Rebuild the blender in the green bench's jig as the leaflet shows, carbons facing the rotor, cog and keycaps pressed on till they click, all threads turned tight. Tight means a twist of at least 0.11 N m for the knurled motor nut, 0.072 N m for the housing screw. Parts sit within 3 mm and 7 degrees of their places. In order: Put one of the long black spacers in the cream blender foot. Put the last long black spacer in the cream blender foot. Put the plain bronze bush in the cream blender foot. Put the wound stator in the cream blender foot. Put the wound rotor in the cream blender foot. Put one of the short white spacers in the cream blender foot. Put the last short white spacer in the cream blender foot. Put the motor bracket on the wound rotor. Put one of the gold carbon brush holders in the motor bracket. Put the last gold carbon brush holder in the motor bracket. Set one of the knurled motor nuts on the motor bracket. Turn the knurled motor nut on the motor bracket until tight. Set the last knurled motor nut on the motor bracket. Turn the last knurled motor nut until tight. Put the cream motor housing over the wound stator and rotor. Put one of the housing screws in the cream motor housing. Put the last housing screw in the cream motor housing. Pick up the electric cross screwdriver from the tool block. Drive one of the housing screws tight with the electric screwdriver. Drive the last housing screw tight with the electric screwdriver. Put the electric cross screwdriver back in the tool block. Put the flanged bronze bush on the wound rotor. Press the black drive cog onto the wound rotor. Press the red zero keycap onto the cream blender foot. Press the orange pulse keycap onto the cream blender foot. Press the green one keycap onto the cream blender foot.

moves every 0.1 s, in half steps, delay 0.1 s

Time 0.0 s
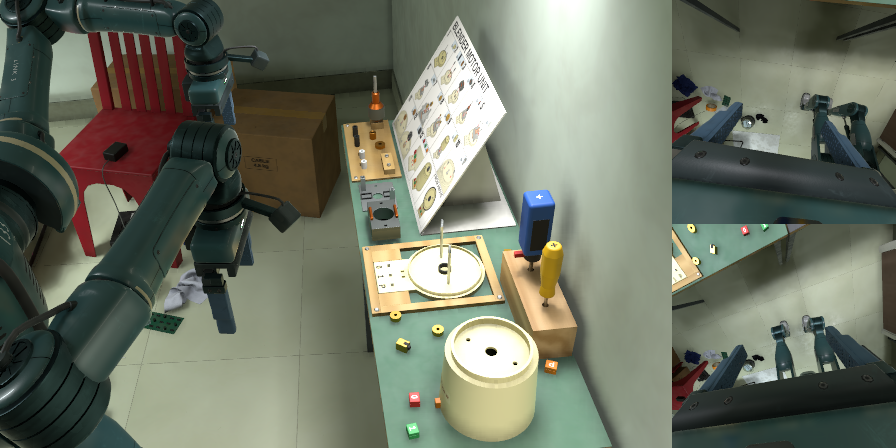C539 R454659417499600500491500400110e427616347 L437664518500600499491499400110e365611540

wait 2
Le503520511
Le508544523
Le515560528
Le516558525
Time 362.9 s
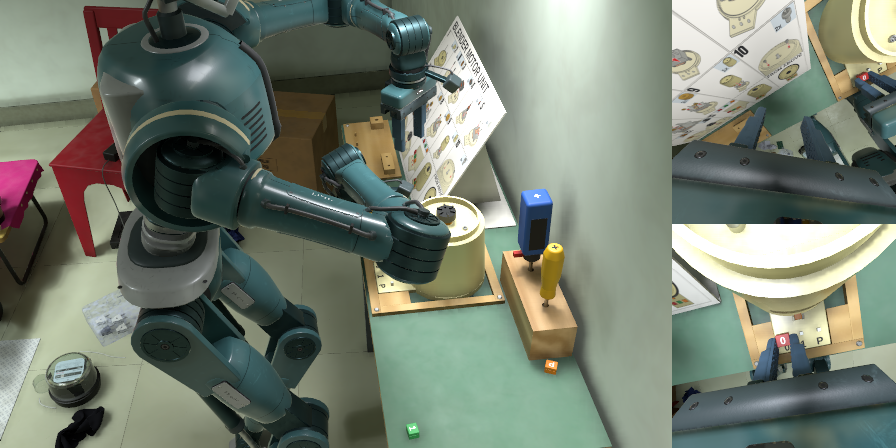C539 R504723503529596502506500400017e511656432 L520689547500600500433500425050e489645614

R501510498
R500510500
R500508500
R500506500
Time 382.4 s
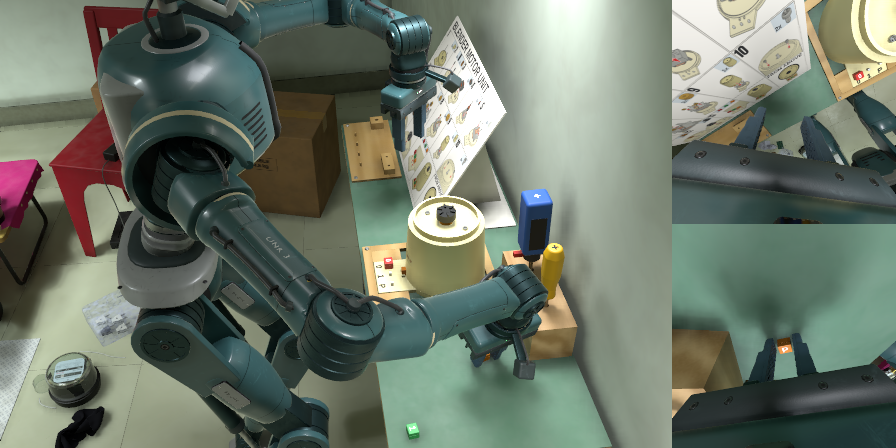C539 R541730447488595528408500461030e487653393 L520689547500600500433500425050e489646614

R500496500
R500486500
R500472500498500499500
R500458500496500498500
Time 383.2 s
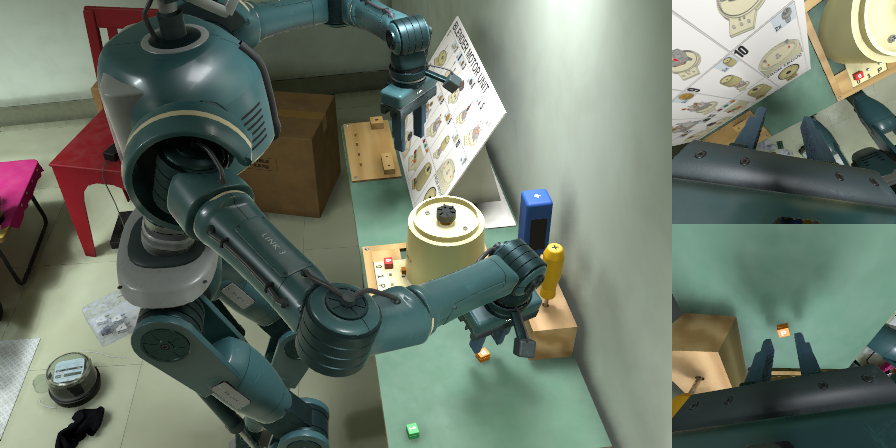C539 R541721447490597523408500461030e487649392 L520689547500600500433500425050e489646614

R499508506470500489500
R498510508468500488500
R498512508470500489500
R497510505476498490500
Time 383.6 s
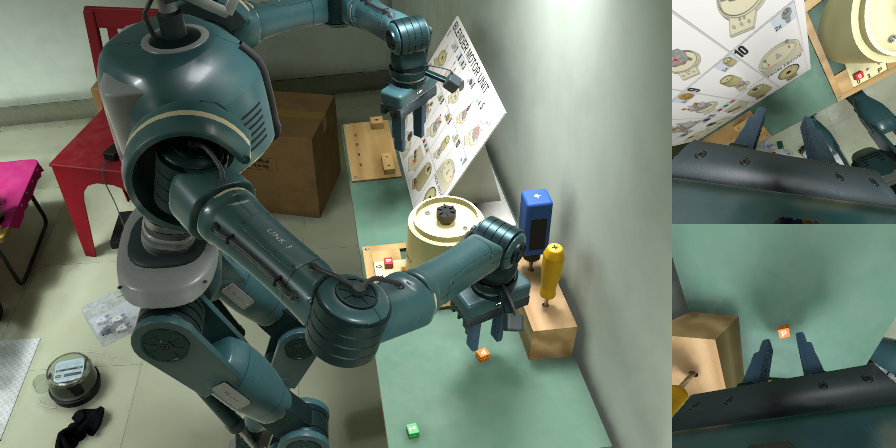C539 R540722448499600503408500461034e490648394 L520689547500600500433500425050e489646614

R500506504481498492500
R499504502487500495500
R499504502491500495500
R500504500495500497500
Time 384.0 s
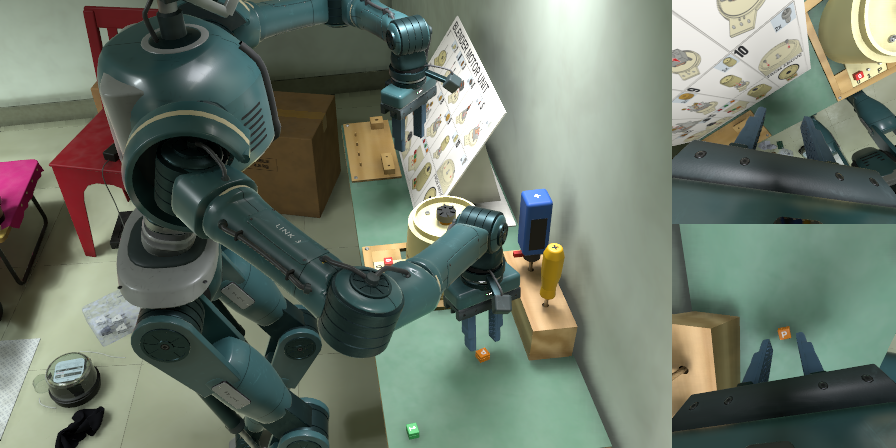C539 R540724449505599488408500460034e494649398 L520689547500600500433500425050e489646614

hold
hold
hold
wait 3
R499510497
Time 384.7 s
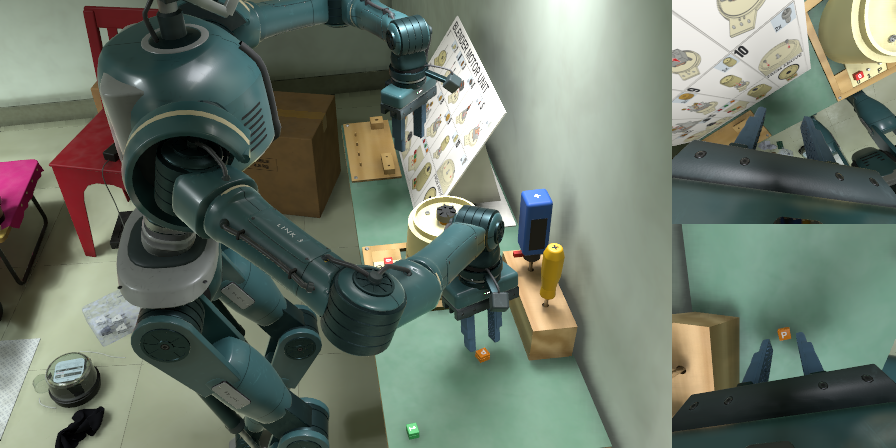C539 R540724449506599486408500460034e494649398 L520689547500600500433500425050e489646614

R499522497498500499500
R499526497
R500522500
R501516498
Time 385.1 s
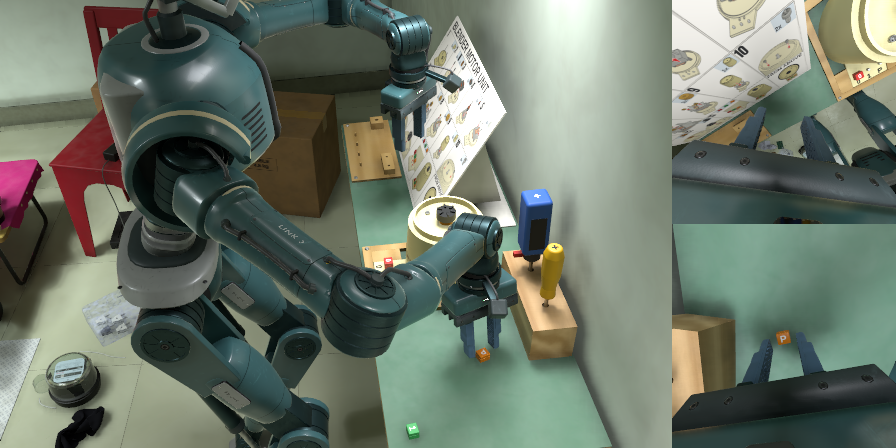C539 R540729449506599485408500460034e494651399 L520689547500600500433500425050e489646614

R500512500
R500506500
hold
hold
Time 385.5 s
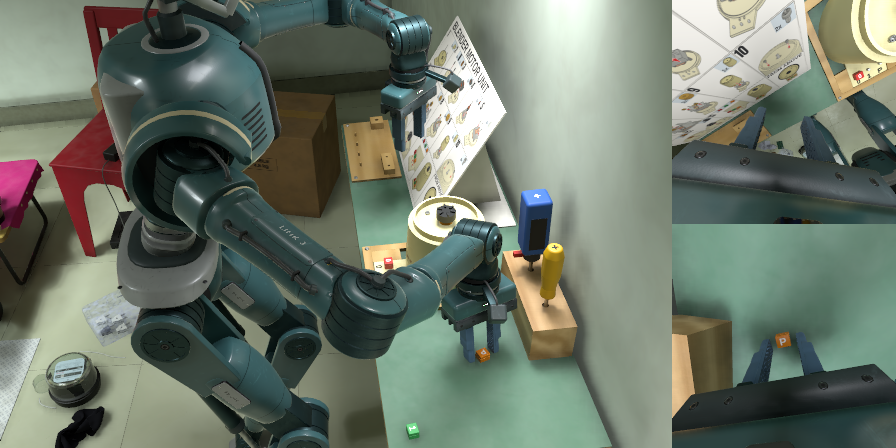C539 R540730449506599485408500460034e495652399 L520689547500600500433500425050e489646614

R500500500500500500466
hold
hold
hold
hold
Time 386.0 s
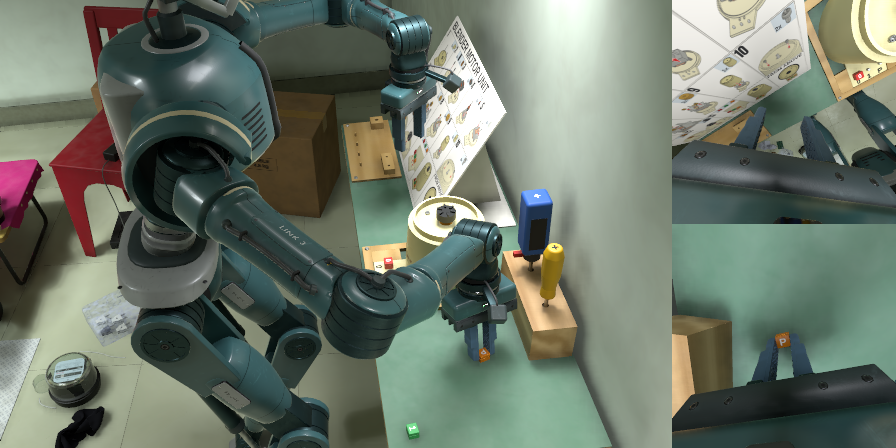C539 R540730449506599485408500460018e495652399 L520689547500600500433500425050e489646614

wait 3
R497488501500498500500
R492474502500494500500
R481456510500488500500
R467448519500478500500
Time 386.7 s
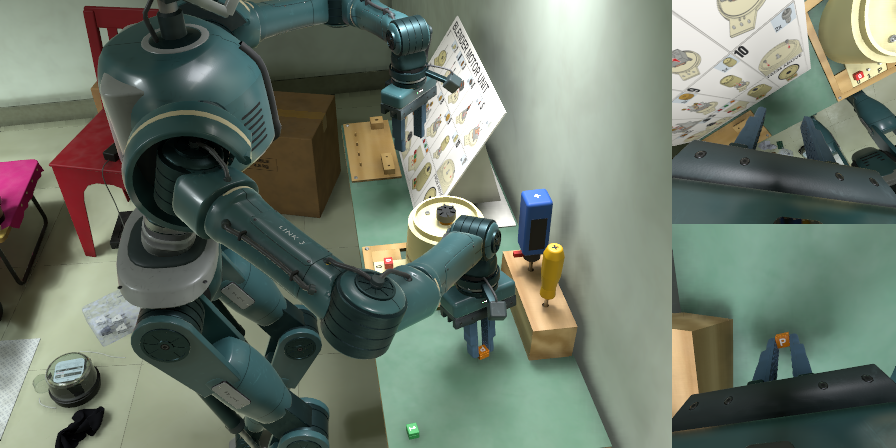C539 R539728449507599485409500459017e494651398 L520689547500600500433500425050e489646614

R449454532499462502500
R431468545499448502500e496480491
R421480560499438502500
R422484570501434503500
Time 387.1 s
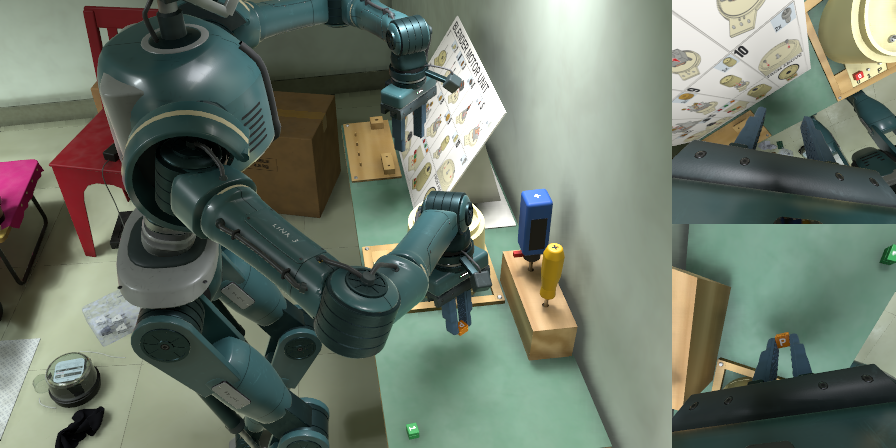C539 R529719455510599487422500437017e493647396 L520689547500600500433500425050e489646614

R427486579501432503500
R435490583499432502500
R444500588500434500500
R453512588500438500500
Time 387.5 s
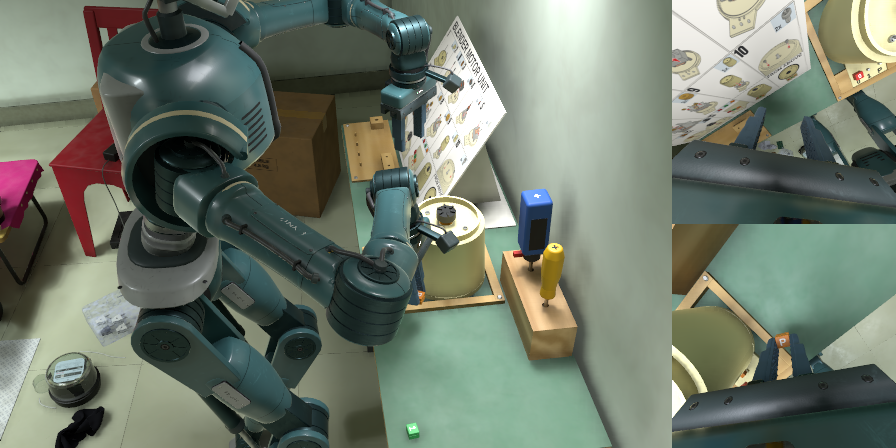C539 R514716471514599493461500408017e497647401 L520689547500600500433500425050e489646614

R465522574499450502500
R476526558502464501500
R487524538502476501500
R492518523500486500500
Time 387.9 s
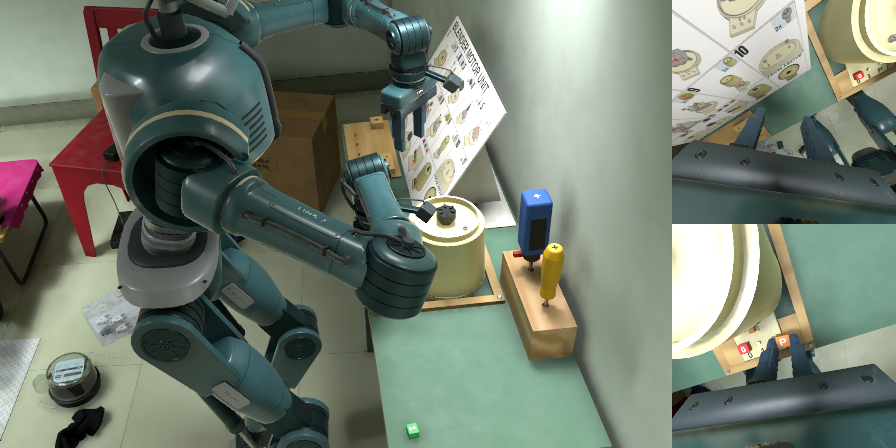C539 R505720488516599500500500400017e506652415 L520689547500600500433500425050e489645614

R497512514500492500500
R498508508500496500500
R498504504
hold
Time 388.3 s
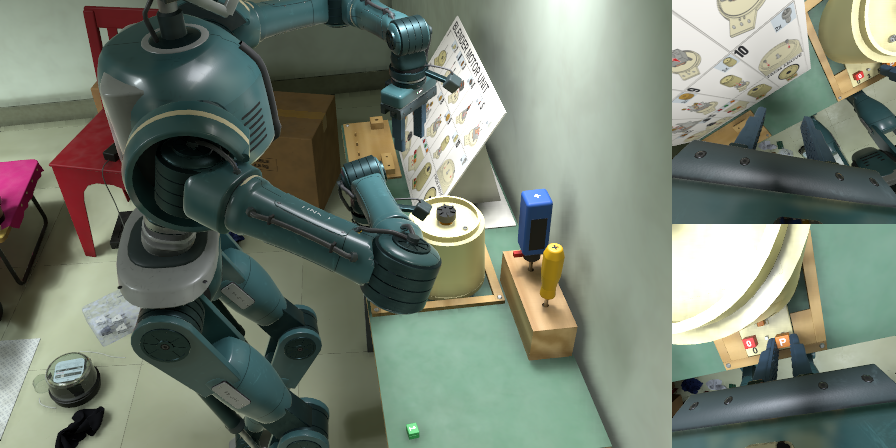C539 R505722490516599500505500400017e506653417 L520689547500600500433500425050e489645614

hold
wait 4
R500502500
R500506500502498501500
R503508499
